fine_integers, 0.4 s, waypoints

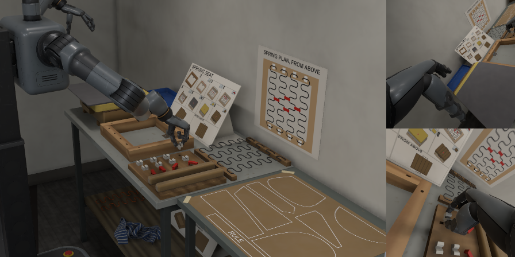R 523 -258 55, 0 -1 -100, 94 -35 1, 5, tips 14 31 123, 25 61 124, 6 44 68, -13 40 60. L 431 488 393, 16 -7 -98, -86 49 -18, 96, tips 17 13 122, 29 -106 123, 6 -107 125, -18 -107 121. Base. Camera -581 -1996 960, 52 77 -38, 83 -56 1
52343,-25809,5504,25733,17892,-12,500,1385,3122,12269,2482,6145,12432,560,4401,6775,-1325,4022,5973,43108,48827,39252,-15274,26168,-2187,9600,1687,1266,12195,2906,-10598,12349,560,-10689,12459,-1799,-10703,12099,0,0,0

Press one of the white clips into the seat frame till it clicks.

55108,-17801,7808,25811,17809,-107,0,2186,5617,11373,2282,3645,11332,560,4402,6405,-1324,4122,5747,43143,48893,39217,-15453,26107,-2145,9600,1683,1261,12197,2905,-10595,12350,560,-10687,12460,-1800,-10704,12098,-4,1,-3
